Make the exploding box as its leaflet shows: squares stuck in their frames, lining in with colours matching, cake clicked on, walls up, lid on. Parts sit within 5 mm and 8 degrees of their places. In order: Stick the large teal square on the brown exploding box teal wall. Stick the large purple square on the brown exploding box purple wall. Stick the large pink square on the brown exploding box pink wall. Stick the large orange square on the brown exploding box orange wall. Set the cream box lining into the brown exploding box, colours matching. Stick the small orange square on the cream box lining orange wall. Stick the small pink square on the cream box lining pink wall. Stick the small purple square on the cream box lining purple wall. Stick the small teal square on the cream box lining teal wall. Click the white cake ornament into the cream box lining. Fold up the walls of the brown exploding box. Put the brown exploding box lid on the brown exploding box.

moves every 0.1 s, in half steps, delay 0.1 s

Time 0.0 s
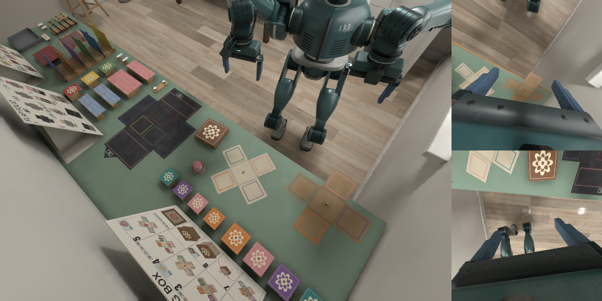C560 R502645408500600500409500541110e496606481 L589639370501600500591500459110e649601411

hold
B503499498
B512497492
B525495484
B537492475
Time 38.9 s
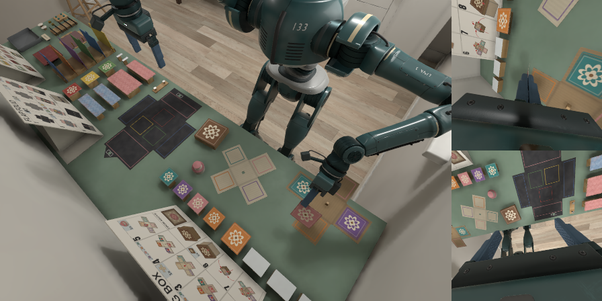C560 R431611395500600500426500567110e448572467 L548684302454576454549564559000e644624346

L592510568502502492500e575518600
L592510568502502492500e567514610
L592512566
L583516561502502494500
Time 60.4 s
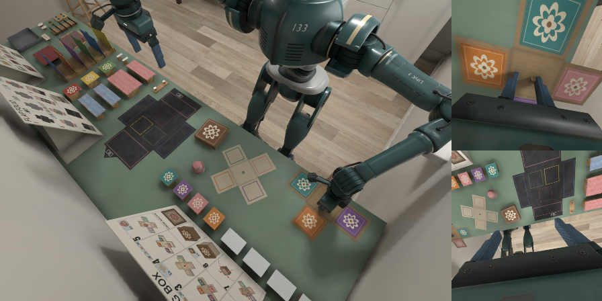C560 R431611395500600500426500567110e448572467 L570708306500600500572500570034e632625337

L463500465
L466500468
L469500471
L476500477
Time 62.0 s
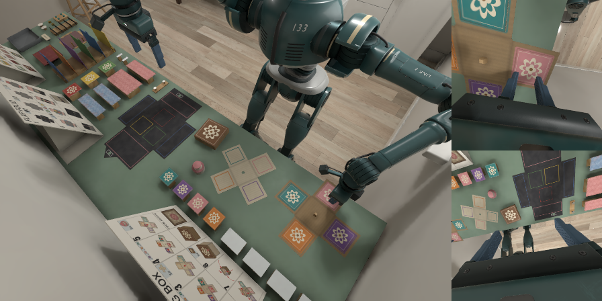C560 R431611395500600500426500567110e448573467 L580705312500600499572501570034e643625345

L502520501
L500504500
L500496500
L497490501
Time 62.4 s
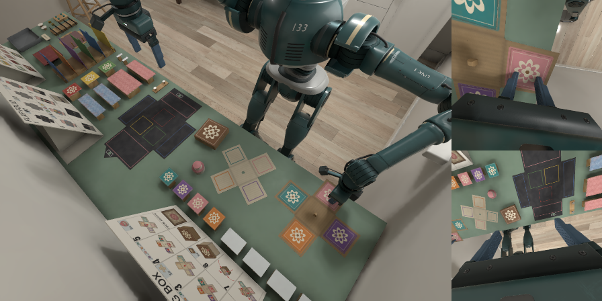C560 R431611396500600500426500567110e448572467 L581708313500600500572500570034e643625345

L494488506
L481492519
L474500527
L481506519
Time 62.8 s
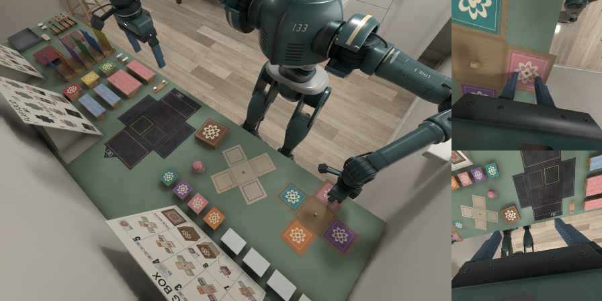C560 R431611395500600500426500567110e448573467 L579707314500600500572500570034e643625345

L492510506
L498512499
L500512500
hold
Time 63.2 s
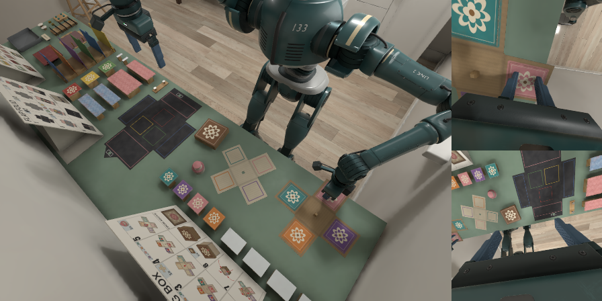C560 R431611395500600500426500567110e448572467 L576708317500600500572500570034e641625344

hold
hold
L497496503500502500503
L490482505500504500509
L470460514500508500500
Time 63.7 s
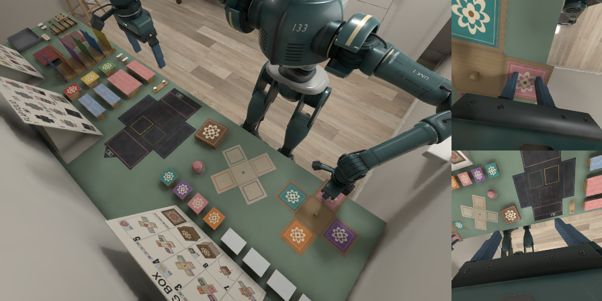C560 R431611395500600500426500567110e448573467 L576708317500600500572500569039e641625343

L448450523500510500508
L422462534500512500500e451488463
L404484543500512500506e430488450
L397496546500512500500e414490447
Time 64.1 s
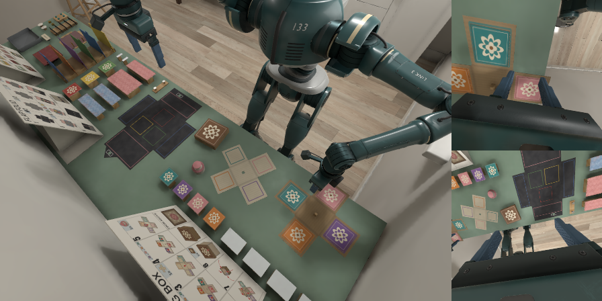C560 R431611395500600500426500567110e448572467 L563699323500600500577500563056e636624340

L399500547502512501507e406496453
L399500545502512501500e399494461
L399500545500512500507
L399498545499512502500
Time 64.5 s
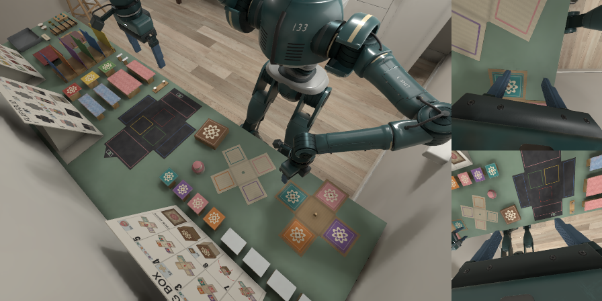C560 R431611395500600500426500567110e448572467 L541700333501600500583499556068e616622329

L399500547499512502507
L399500545499512502500
L399500547502512501514e388498502
L399500547502512501500
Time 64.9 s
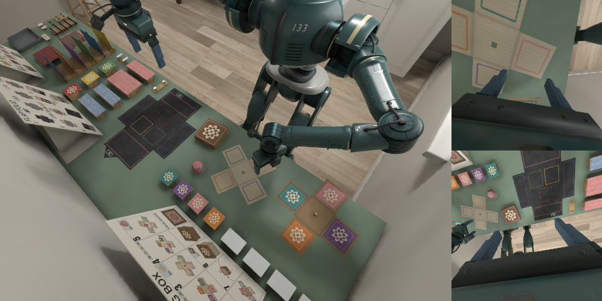C560 R431611395500600500426500567110e448572467 L520699343500600500588500548083e592623325

L402500544499512502500
L409506542499512502500
L419510535499510502500
L448518523500506500500
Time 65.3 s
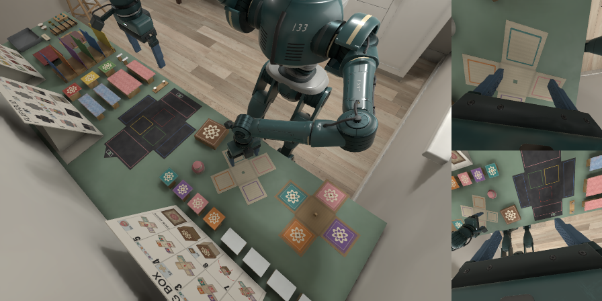C560 R431611395500600500426500567110e448572467 L499700352500600500591500541092e569624328

L475520513
L492514504
hold
hold
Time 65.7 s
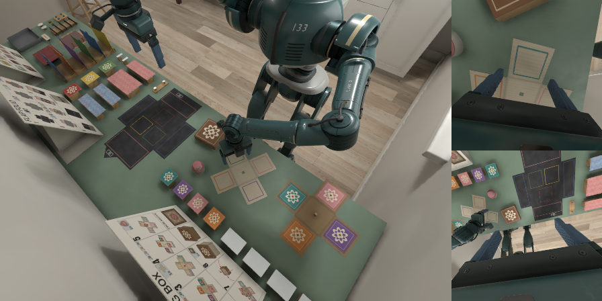C560 R431611395500600500426500567110e448572467 L494703354501600500592499539092e561627331

hold
hold
L500512500
L500522500
L500528500
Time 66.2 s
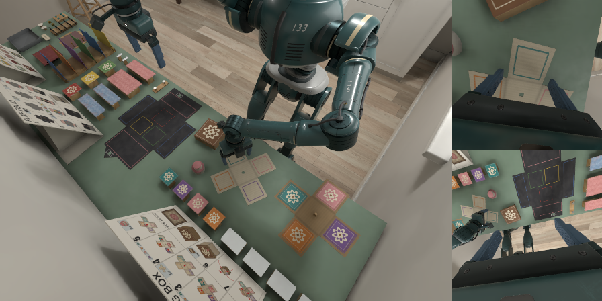C560 R431611395500600500426500567110e448572467 L494705354500600500592500539092e562627331

L500524500499502502500
L502516501
L500504500500500500500
L500504500
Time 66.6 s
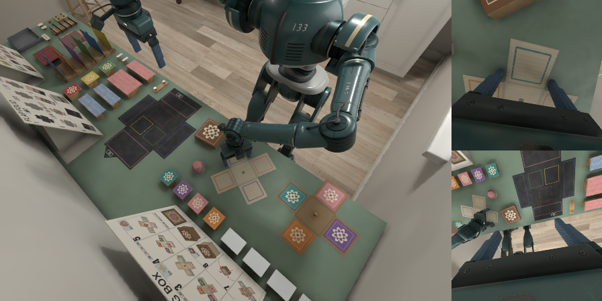C560 R431611395500600500426500567110e448572467 L494709354500600500592500538092e561630331

L500504500500500500497
hold
L500504500500500500497
hold
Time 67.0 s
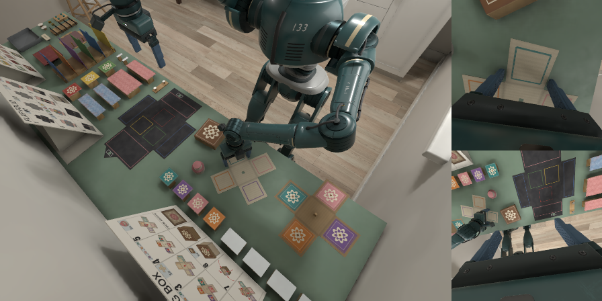C560 R431611395500600500426500567110e448572467 L494709354500600500592500538086e561630331

L500504500499500502497
hold
L500504500500500500497
hold
